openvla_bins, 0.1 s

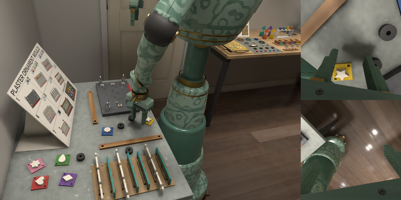R -93 -468 1299, -8 81 58, 14 -56 82, 110. L -52 84 965, -8 81 58, -80 -40 45, 45. Base. Camera 679, 8 -81 -58

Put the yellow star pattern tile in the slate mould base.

128 128 128 128 128 128 255 131 123 129 127 135 133 105 128 128 128
